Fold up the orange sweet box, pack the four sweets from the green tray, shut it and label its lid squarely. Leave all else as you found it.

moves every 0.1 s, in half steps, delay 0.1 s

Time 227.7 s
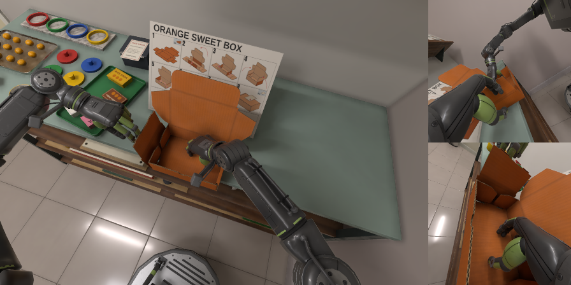C563 R497659316501600500431501572056t516511624i523583625m507583625r490540566l479539560e555602236 L444635323539591485414542528036t516473623i523425625m506419625r490460564l479461558e371612276

L549500485
Rm500502501 L547508486
Rt499498500 L542518487501500498500m500499500
L536528487
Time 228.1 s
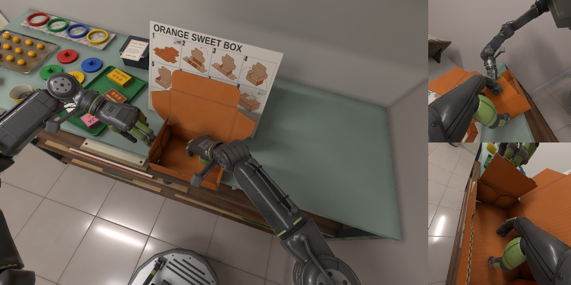C563 R497659316501600500431501572056t516511624i524583625m507583625r490540566l479539560e555602236 L455635320539591485414542528050t515486624i523420625m506422625r490460566l479461560e373613278

Rm499502501 L527540490501500503500m500499500
Rt499498500 L520548492502500507500i501499500m500499500
L518544496506500515500
Rt499498500m500502501 L519536500507500523500
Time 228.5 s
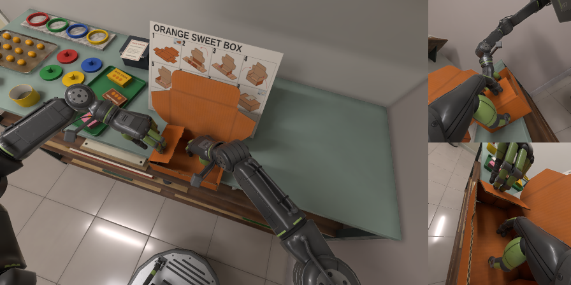C563 R497659315501600500431501572056t515511624i524583625m506583625r490540566l479539560e555603236 L461642318538591486413541528052t515487624i523419625m506420625r490460566l479461560e374615279

L515522501506500519500
Lm500500501
Rt499497500
hold
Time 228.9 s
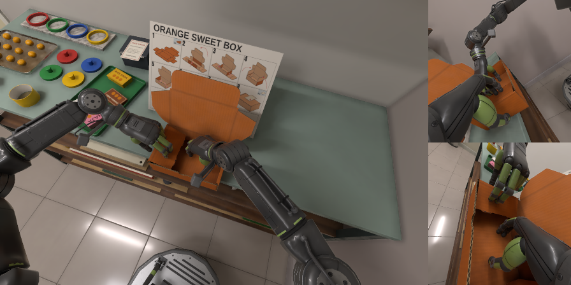C563 R497659315501600500431501572056t515512624i524583625m506583625r490540566l479539560e555603236 L463648318528595490409530530052t515487624i524420625m506419625r490460566l479461560e377615281

L498502499501500503500t500495500i499505500m500500501
L500504500504500512500t500497500i499504500m500502500
Ri499501500m501503501 L501508498507500523500t500493499m500504499r500500499l500500499
L501510498509500528500r500499498l500500498
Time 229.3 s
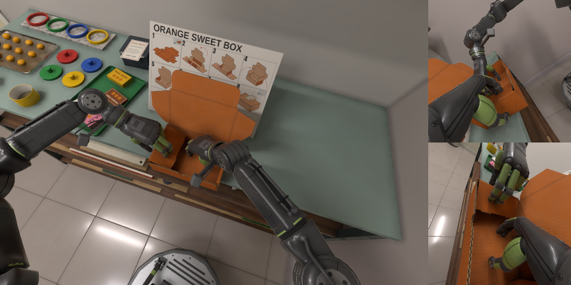C563 R496659316501600500431501572056t515511624i524582625m506583625r490540566l479539560e555603236 L463648318525596491408526530049t515484624i524421625m506418626r490460566l479461560e378614282

L498510499509500530500
L498510499510502533500r500500498l501500498
Rt498496501 L500512500512504534500t500496500i500504500m500504500e524482516
L501512498512504534500r500500499
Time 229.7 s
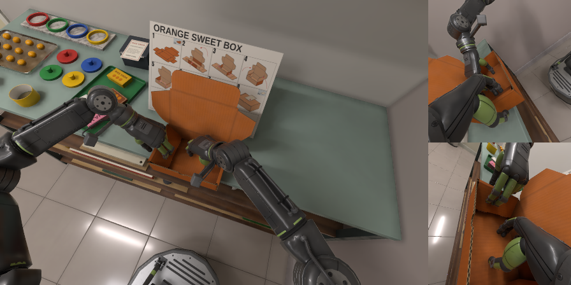C563 R497659316501600500431501573057t515511624i523583625m506583625r490540566l479539560e555603236 L462650319503600498405504532043t515479624i523422625m506422625r490459564l479461558e382612285

Ri501500500 L501510498511504531500i500505500m500504500
L498506499508502522500t500497500i500505500m500504500
Rt498495500 Lt500497500
hold
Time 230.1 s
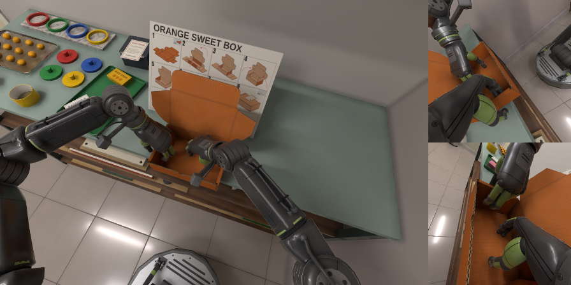C563 R497659316501600499431501573056t515512625i524583625m506583625r490540566l479539560e554602236 L462652319482598505408482534036t515475624i524425625m506425625r490460563l479461557e387609288

Rt498495499
hold
Rt498494499m500503501 Lr500500499
hold
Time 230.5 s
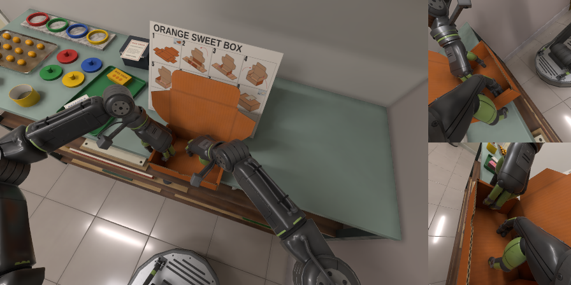C563 R497659316501600500431501573058t515510624i524583625m507583625r490540566l479539560e554602236 L462652319482598506408481534033t516473624i524425626m506425625r490460563l479461557e387609288

Ri499499500
Rt499498500
hold
Rt499500500
hold
Rt500501500
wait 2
Rt500502501
hold
Rt500503501
Rt501501500
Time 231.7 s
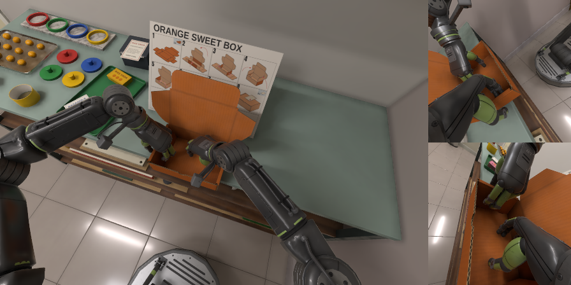C563 R497659315501600500431501572059t514509625i523583625m506584625r490540566l479539560e554602236 L462652319482598506408481534033t516473624i524425626m506425625r490460563l479461557e387609288

Rt501506500i500497500m500498500l500500499
Rt501511499i500495500m500494499r500500497l500500498
Rt501517499i500492500m500492499l501500497
Rt501515499i500494500r500500497
Rt501508499i500497500m500499500r500500497l501501497
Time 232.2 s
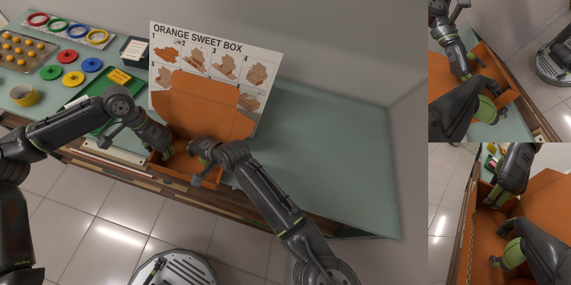C563 R497659315501600499431501572047t515516624i524579625m506577624r490540563l479539557e554602236 L462652319482598506408481534032t516473624i524426625m506426625r490460563l479461557e387609288

Rt501500500i500501500m500503501r500500497
Rt500496500i500502500r500500497l500500498
Rt500495500i500503500m500503500r500501498l500500498
Rt500494501m500503500l500501499
Rt500493501r500501501l500501501
Ri500504500m500503500r500500502l500500502
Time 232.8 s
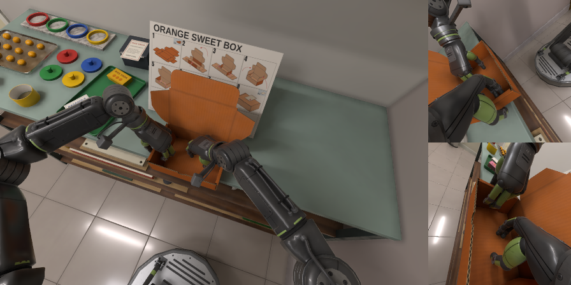C563 R497659316500600500431500572043t515521623i524578625m506580625r490541559l479540554e555603236 L461652319482598506408481534032t516473624i524426625m506427625r490460563l479461557e387609288

Rt500492501i500504501m500502501r500500503l500499502
Rl500499502
Rt500492501r500500502
Rl500500502 Lt500497500i500505500m500504500
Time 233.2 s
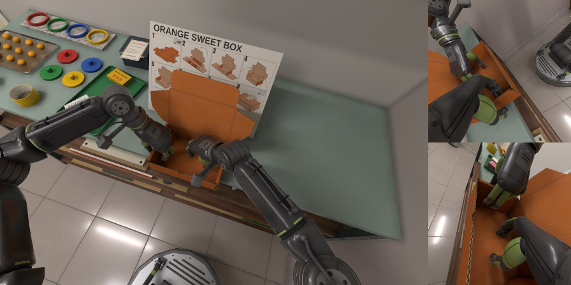C563 R497659316500600500431501572047t515518624i523579625m506581625r490541562l478540556e554602236 L461652319482598506408481534032t516473624i524427625m506427625r490460563l479461557e387609288

Rr500500501
Rr500500501 Li500505499
Rm500501500
Rt500496500
hold
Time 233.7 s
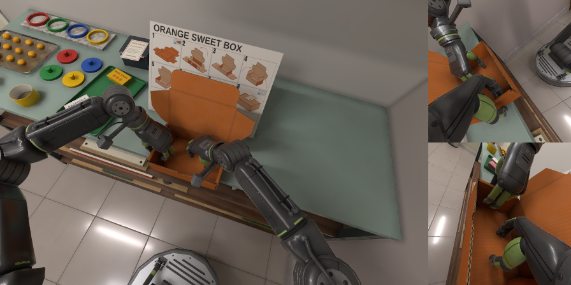C563 R497659315500600500431500572050t515515624i524579625m506581625r490541564l478540558e555602236 L462652319482598506408481534027t516470624i524428625m506428625r490460563l479461557e387609288

Rm500501500r500500501
hold
Rl501500501
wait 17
L496500499
hold
hold
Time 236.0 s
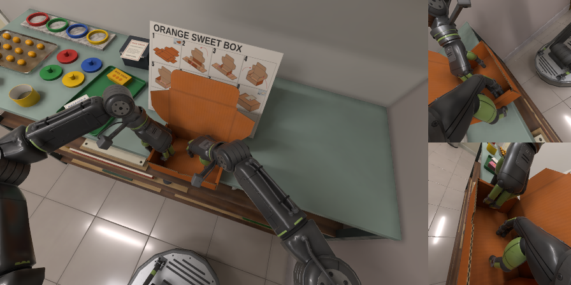C563 R497659315500600500431500572051t515514624i524579625m506582625r490541565l479540559e555603236 L462652319482598506408481534027t516470624i524428625m506428625r490460563l479461557e387609288

hold
L496500501499500497500
L494498500495500490500
L491498501493500483500
L493496502494500481500
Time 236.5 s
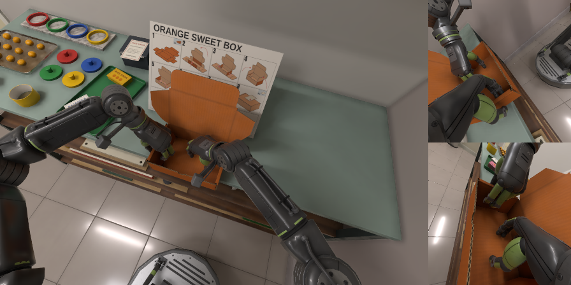C563 R497659315500600500431500572051t515514624i524579625m506582625r490541565l479540559e555603236 L461652319485599504407484534027t516470624i524428625m506429625r490460563l479461557e386610287

L494494500494500481500
L496496501494500481500t500498499i499506499m500505499
L496496501495500484500
L497496501497500491500t500497499
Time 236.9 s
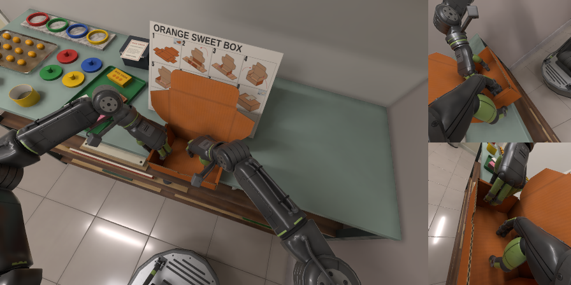C563 R497659315500600500431500572051t515514624i524579625m506582625r490541565l479540559e555603236 L461652319499600499406499535026t516470623i524429625m506429625r490460563l479461557e382612285

hold
Lt500498500m500504499
L498496499t500498500i500506500
Lt500497499i500506499m500505498l500499499
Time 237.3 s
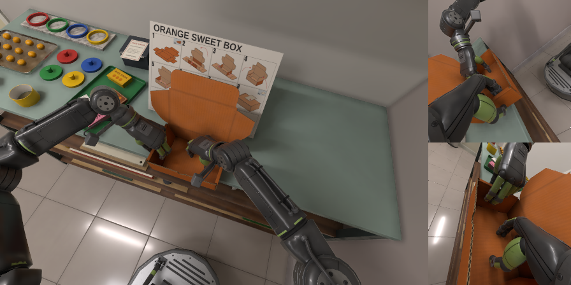C563 R497659315500600500431500572051t515514624i524579625m506582625r490541565l479540559e555603236 L461652319502600498406503535021t516467623i523430625m506431625r490460563l479461557e382612285

L498496499501500503500t500499500i500505499m500504499
L501498498503500509500t499506501i500500499m500499500r500500501l500500501
L503500497506500515500t499513502i500496500m500496500r500500502l500501503
L505500497506500515500t499514502i500495501m500495501
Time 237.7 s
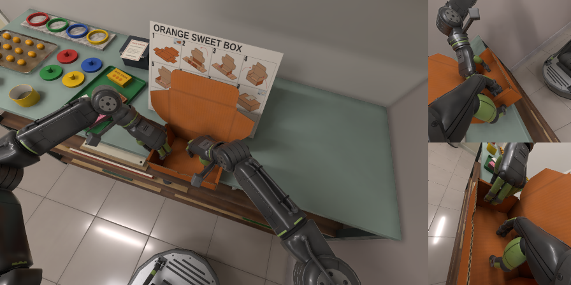C563 R497659315500600500431500572051t515514624i524579625m506582625r490541565l479540559e555603236 L461652319498600499406498535023t515468623i524430625m507431625r490460563l479460557e383612285

L506500496506500515500i500496501m500495501r500500502
L508500496506500515500i500498500r500500503l500500501
L508502496506500515500
L505502497505500516500
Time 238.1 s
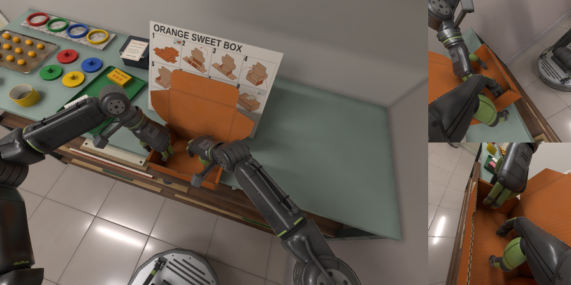C563 R497659315500600500431500572051t515514624i524579625m506582625r490541565l479540559e555603236 L462652319487599504407486535040t515480625i524425626m507425626r490460566l478461559e386611287

Re497508501 L505502497504500512500e513488506
L503500499
Li500501500
Lm499501499r500500499
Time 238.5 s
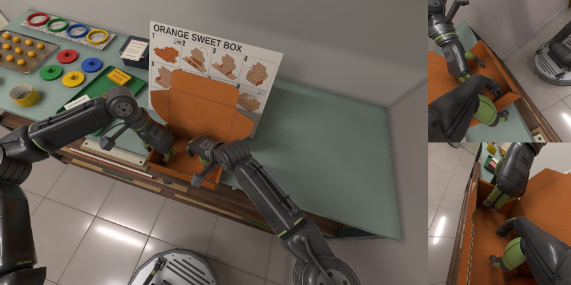C563 R497659315500600500431500572052t515514624i524579625m506582625r490541565l479540559e555603236 L462653319480598506408479534041t515480625i524425625m507425626r490460567l478461560e388609289

L501498498i499502500
Lm499502499
Li499503500
L499496497m500502500
hold
Li500503499
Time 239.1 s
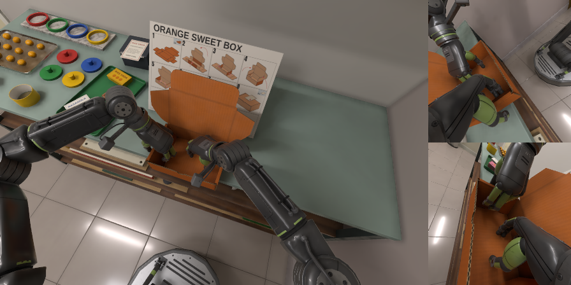C563 R497659315500600500431500572051t515514624i524579625m506582625r490541565l479540559e555603236 L462652319480598506408479534040t515481625i523425626m506426625r490460566l478461559e388609289

Lm501501500
Li501503499
Lt500494500i501501500m501500500
Li500499500
L498498499
Lt500495500
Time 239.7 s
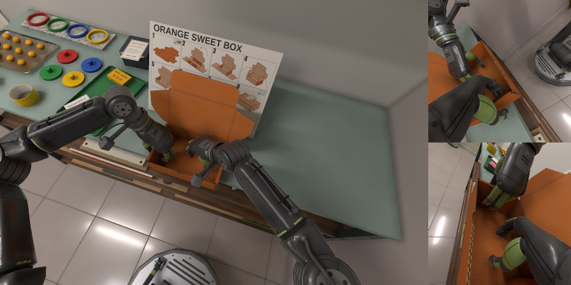C563 R497659315500600500431500572051t515514624i524579625m506582625r490541565l479540559e555603236 L462652319480598506408479534035t515476625i524426625m507426625r490460566l478461559e388609288

L498498499t500495500
L496498499499500497500t500495500i500499500
Lt500495500
L498500499t500496500m500501500
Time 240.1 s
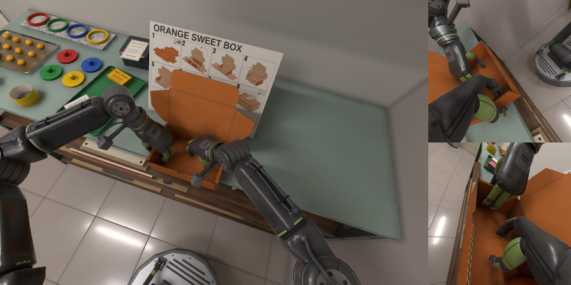C563 R497659315500600500431500572051t515514624i524579625m506582625r490541565l479540559e555603236 L461652319481598506408481534031t515470625i524424625m507425625r490460566l478461559e387609288

L498500499t500496500
L498498499t500496500
L496498501499500497500t500496500
L496498501497500491500t500495500
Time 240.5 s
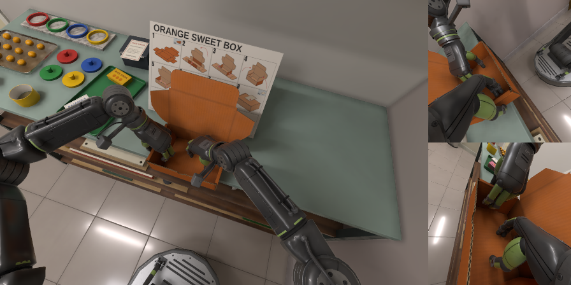C563 R497659315500600500431500572052t515514624i524579625m506582625r490541565l479540559e555603236 L461652319482598506408481535027t515465625i524423625m507424626r490460566l478461559e387609288

L496498501494500485500
L496498501493500483500t501493498i500504500m499505499
L496496501494498481500t501492497r500500499l501500499
L496496501494498481500t501491496i500506499m500507498r500500498l501500498
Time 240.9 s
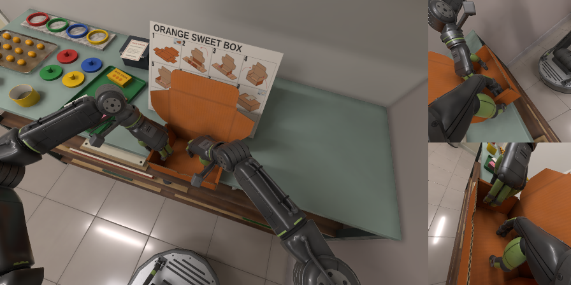C563 R497659315500600500431500572052t515514624i524579625m506582625r490541565l479540559e555603236 L461652319493600502407493535023t515462625i524424625m506425626r490460566l478461559e384610286

L497496501493500483500t501490496m500506498r500500497
Li499505499m500506498l500500498
L503496499499500497500t500490497r500499498l500499498
L503496497t500489496i499505500m500505499
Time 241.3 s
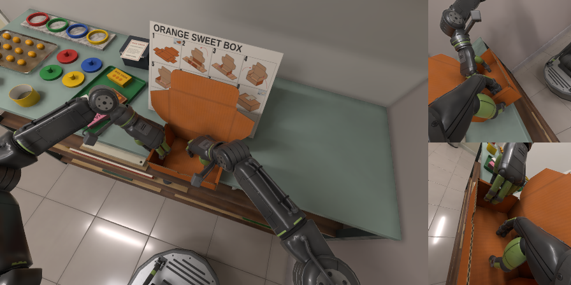C563 R497659316500600500431500572052t515514624i524579625m506582625r490541565l479540559e555603236 L460652319502600498406503535017t516460624i523428625m506428624r490459562l479461557e381612285

Lt500488496m500505499r500500499
Lt500491497i500503500m500504500
L505498497502500507500t500497499i500501499m500501499
L508500496506500513500t500501500i500498500m500498500
L508500494506500515500t500503500i500496500m500496500r500500501
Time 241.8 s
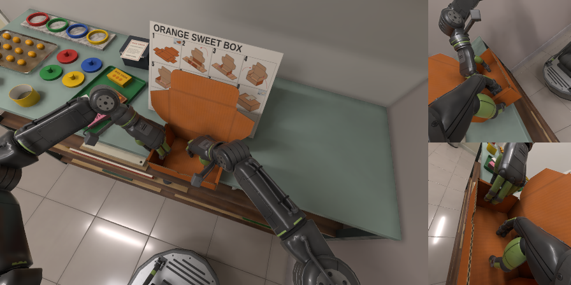C563 R497659316500600500431500572052t515514624i524579625m506582625r490541565l479540559e555603236 L460651319499600499406500535018t515461624i523428625m506429624r490459562l479460556e382612285

L508502494505500516500t500502499i500496500m500496500
L508504496505500516500
L505502497506500515500i500499500m500499500
L506502496506500515500
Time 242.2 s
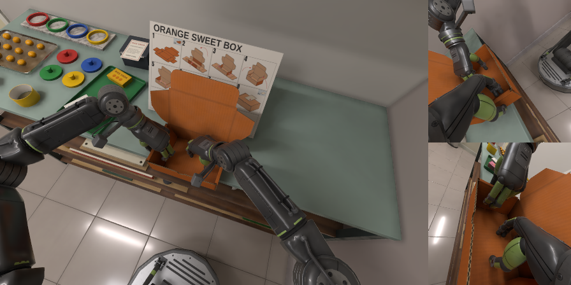C563 R497659315500600500431500572052t515514624i524579625m506582625r490541565l479540559e555603236 L462652319488599503407488534027t515466624i523424625m506424624r490459562l479460556e385610287

L506502496506500515500
Lt500497500
L503500499
Lt501495499
